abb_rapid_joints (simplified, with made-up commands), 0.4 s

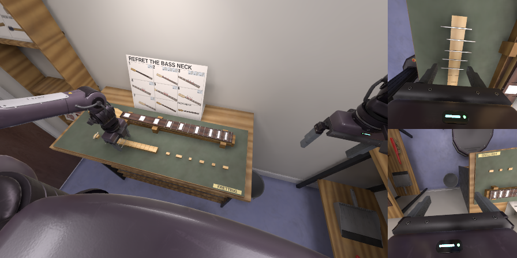R joints -22 134 25 119 -64 32 145, 420 -291 304, 0 0 -100, 0 100 0, 110. L joints 87 79 -116 96 -62 -4 17, 390 454 45, 0 0 -100, 100 1 0, 72. Torso joints 838. Base. Head 16 54. Camera 125 21 679, 56 16 -82, 27 -96 0
T_ROB_R: MoveAbsJ [-22.4,134.3,25.4,119.1,-64.2,32.3,145.5], v10, fine, tool0;
T_ROB_R: g_MoveTo 110.0;
T_ROB_L: MoveAbsJ [87.2,79.2,-115.7,96.2,-61.6,-3.7,17.1], v10, fine, tool0;
T_ROB_L: g_MoveTo 72.4;
Set_torso [838.4];
Set_base [0.0,0.0,0.0];
Set_head [15.6,54.4];

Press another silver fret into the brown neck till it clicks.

T_ROB_R: MoveAbsJ [-22.4,134.2,25.4,119.2,-64.2,32.3,145.5], v10, fine, tool0;
T_ROB_L: MoveAbsJ [86.4,78.8,-115.9,95.7,-60.5,-3.8,17.0], v20, fine, tool0;
Set_base [-0.1,0.0,0.0];
